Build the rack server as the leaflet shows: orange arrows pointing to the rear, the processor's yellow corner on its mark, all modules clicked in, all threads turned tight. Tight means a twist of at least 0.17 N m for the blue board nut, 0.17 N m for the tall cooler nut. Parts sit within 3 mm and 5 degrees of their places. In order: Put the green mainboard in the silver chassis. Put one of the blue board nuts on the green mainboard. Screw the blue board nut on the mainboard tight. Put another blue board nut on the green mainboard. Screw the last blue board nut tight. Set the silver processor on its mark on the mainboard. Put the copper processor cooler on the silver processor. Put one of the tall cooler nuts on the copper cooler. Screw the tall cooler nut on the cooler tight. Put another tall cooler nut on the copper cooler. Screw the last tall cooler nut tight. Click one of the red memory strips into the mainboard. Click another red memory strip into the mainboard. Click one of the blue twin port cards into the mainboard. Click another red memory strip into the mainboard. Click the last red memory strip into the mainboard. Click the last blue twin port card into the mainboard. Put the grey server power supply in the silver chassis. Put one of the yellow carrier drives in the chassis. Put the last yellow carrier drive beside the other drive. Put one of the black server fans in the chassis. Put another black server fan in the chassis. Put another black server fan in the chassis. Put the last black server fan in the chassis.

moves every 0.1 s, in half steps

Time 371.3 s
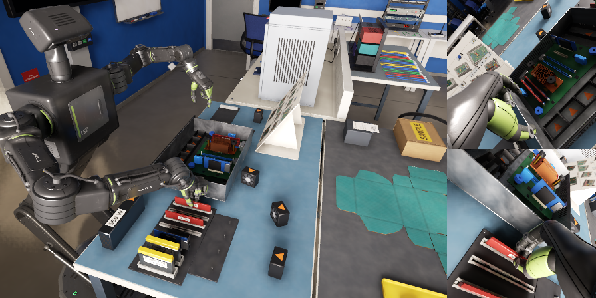C534 R479680434506600493533504594001t515539624i523555625m505555625r490543556l478542551e414616366 L481641548501600500416501554040t515491624i514416625m506456575r490460566l479461560e403610608

hold
hold
Rt501511496i499495498m500493496
Rt500504499i500498499m500498499
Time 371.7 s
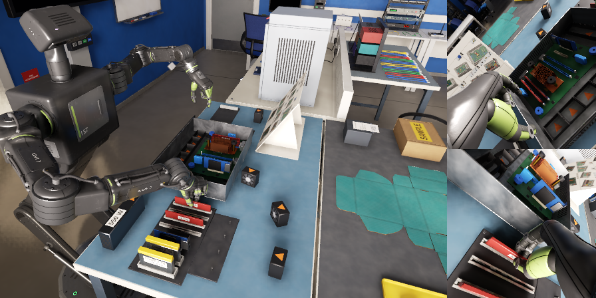C534 R479680434506600494533504594001t515539624i523555625m505555625r490543556l478542551e414616366 L481641548501600500416501554040t515491624i514416625m506456575r490460566l479461560e403610608

Rt500499500i500501500m500501500
Rt500497500i500503500m500503500
Rt500495500i500505500m500505500
Rt501491500i500510500m500509500r500498504l500498504
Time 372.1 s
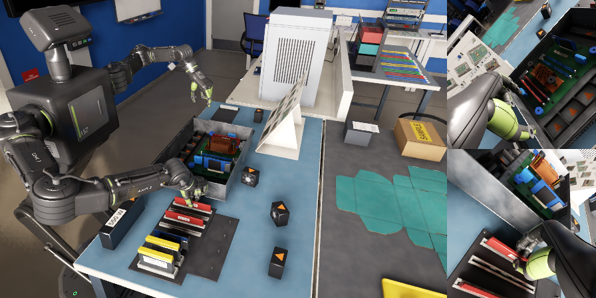C534 R479681434506600494533504594007t514536624i523558625m505558625r490543556l478542551e414616366 L481641548501600500416501554040t515491624i514416625m506456575r490460566l479461560e403610608

Ri500507500m501506500r500499503l500499503
Rt501495500r500498507l501498506
Rr500500504
Rr500500504l500500503
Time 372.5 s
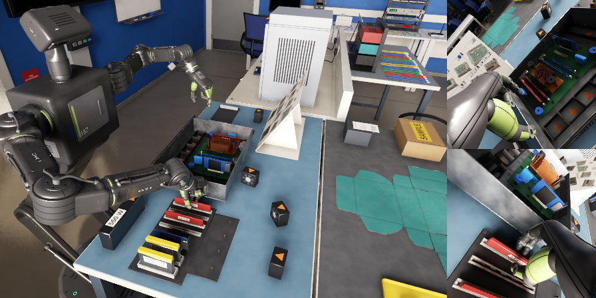C534 R479681434506600494533504594021t515529624i523565625m506564625r490541562l479539556e414616366 L481641548501600500416501554040t515491624i514416625m506456575r490460566l479461560e403610608

Rr500500502l500500502
Rr500500502l500500502
hold
Rr500500502
Rr500499501
R497496499r500499501
R497494499e503490501
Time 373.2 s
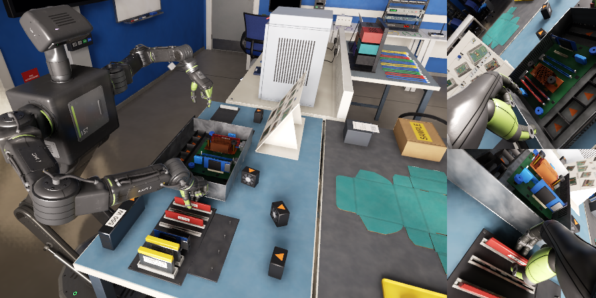C534 R479681434506600494533504594021t515528624i523565625m506564625r490541566l478539559e414616366 L481641548501600500416501554040t515491624i514416625m506456575r490460566l479461560e403610608

R497490499
R497484499
R496478501
R496474501
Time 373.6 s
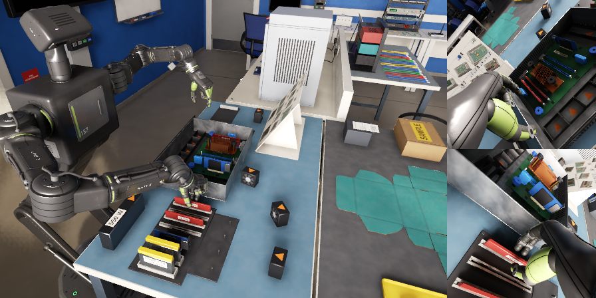C534 R479678434506600494533504594021t515528624i523565625m506564625r490540566l478539559e414614366 L481641548501600500416501554040t515491624i514416625m506456575r490460566l479461560e403610608

R496472501
R496470499
R496472501
R498476501
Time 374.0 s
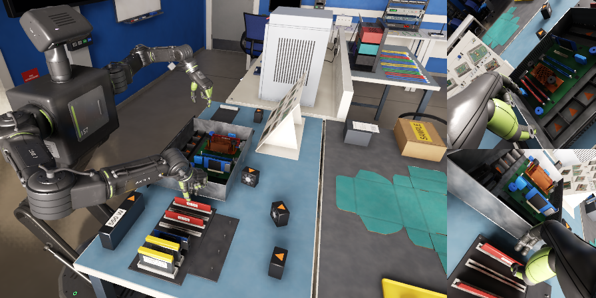C534 R478672434506600494533504594021t515528624i523565625m506564625r490540566l478539559e414611365 L481641548501600500416501554040t515491624i514416625m506456575r490460566l479461560e403610608

R498482501
R497488499
R497494499
hold
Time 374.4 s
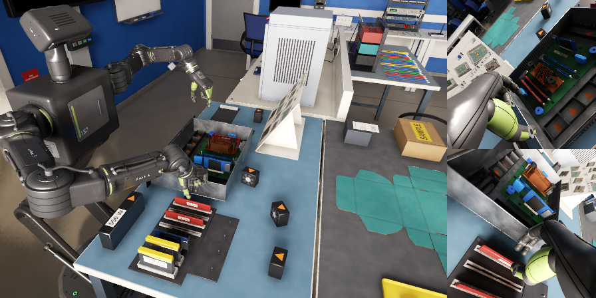C534 R478669435506600494533504594021t515528624i523565625m506564625r490540566l478539559e414610365 L481641548501600500416501554040t515491624i514416625m506456575r490460566l479461560e403610608

hold
Lt500501500i501499500
Lt500505501i502494501m499499511
Lt500513500i505486500m499489532
Lt500516500i506485500m499459547
Lt500516498i506486498m501446539
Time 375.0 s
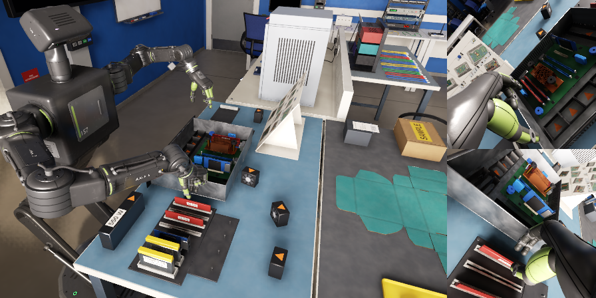C534 R478670435506600494533504594021t515528624i523565625m506564625r490540566l478539559e414610365 L481641548501600500416501554072t515505625i520400626m505435616r490460566l479461560e403610608

Li505492498m501454518
Li503495499m501476503
Lm500486499
Lt500501500m500492500
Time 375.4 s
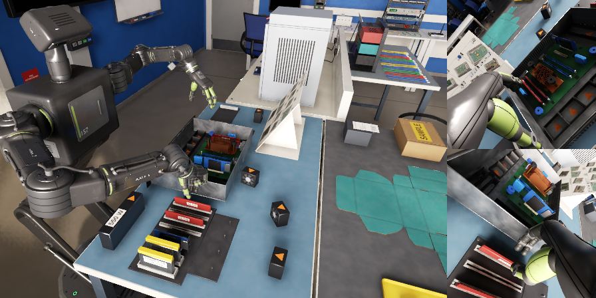C534 R478670435506600494533504594021t515528624i523565625m506564625r490540566l478539559e414610365 L481641548501600500416501554096t515512623i524394624m506397625r490460566l479461560e403610608

hold
hold
R491494490500504500500 L498500486500504500500t500488501i500515501m500512500
R480490477502510499500 L496504468500510500500t500487501
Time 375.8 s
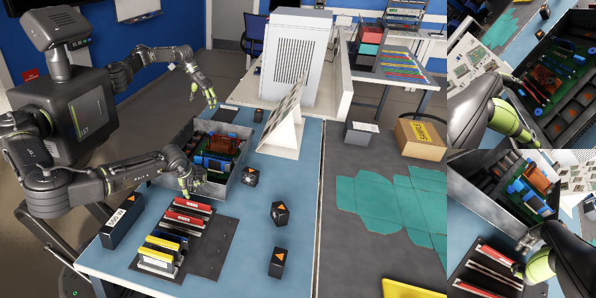C534 R477669434506600494535504594021t515528624i523565625m506564625r490540566l478539559e413610365 L481641547501600500417501556092t515508624i524402626m506400626r490460566l479461560e403610608

R468484458502518499500e458482467 L497508442500518500500t500486501i500513500m500511500
R457478442503526501500e437476455 L496512422500524500500i500511500m500512500
R447472433503532501500e424476453 L496514407500530500500t500495499i500513500m500512500
R443470426503536501500 L497516396499534498500t500490500i500513500m500512500
